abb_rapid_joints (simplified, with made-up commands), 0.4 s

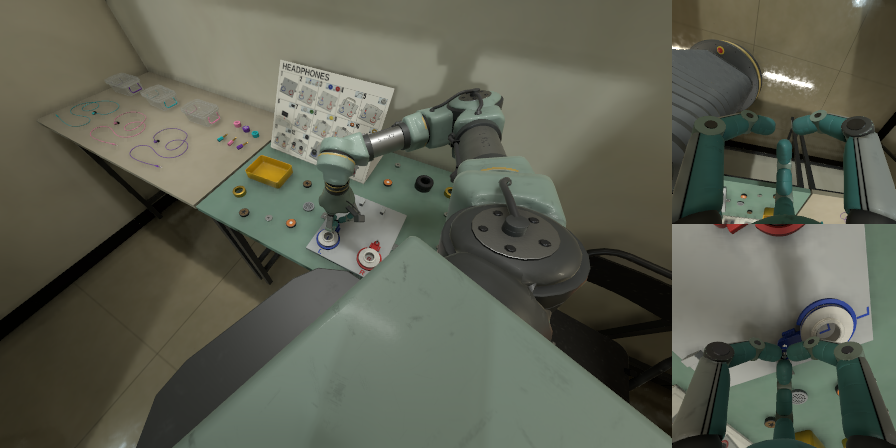R joints 74 64 -94 126 -135 95 159, 365 -303 33, 0 0 -100, 56 83 0, 9, tips 0 -12 133, 11 6 133, -11 7 132. L joints 72 80 -58 134 -128 129 73, 314 370 199, 0 0 -100, 43 91 0, 22, tips 0 19 133, 17 -10 132, -17 -9 133. Torso joints 360. Base. Head -41 55. Camera 78 -47 583, 42 -37 -82, -66 -75 0
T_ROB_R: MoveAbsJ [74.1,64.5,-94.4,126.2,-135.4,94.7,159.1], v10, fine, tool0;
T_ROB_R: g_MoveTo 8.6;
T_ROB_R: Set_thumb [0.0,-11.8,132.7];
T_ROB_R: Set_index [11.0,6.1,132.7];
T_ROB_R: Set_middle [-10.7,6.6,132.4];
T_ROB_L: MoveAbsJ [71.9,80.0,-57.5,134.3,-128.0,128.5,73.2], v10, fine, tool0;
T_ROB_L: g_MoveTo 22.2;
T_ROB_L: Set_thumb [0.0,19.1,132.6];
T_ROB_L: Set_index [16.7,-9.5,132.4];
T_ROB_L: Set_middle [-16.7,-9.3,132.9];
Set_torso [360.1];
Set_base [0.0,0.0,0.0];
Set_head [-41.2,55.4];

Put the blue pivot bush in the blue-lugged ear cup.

T_ROB_R: MoveAbsJ [72.1,63.9,-94.7,125.0,-136.5,93.0,159.7], v30, fine, tool0;
T_ROB_R: g_MoveTo 0.0;
T_ROB_R: Set_thumb [0.0,-0.3,124.2];
T_ROB_R: Set_index [-4.5,-2.5,120.1];
T_ROB_R: Set_middle [3.8,-1.8,120.8];
T_ROB_L: MoveAbsJ [71.9,79.9,-57.6,134.3,-128.1,128.6,73.1], v10, fine, tool0;
T_ROB_L: g_MoveTo 22.4;
T_ROB_L: Set_thumb [0.0,18.1,132.7];
T_ROB_L: Set_index [16.8,-9.6,132.4];
T_ROB_L: Set_middle [-16.4,-9.1,132.8];
Set_base [0.0,0.1,0.0];
Set_head [-41.0,55.4];
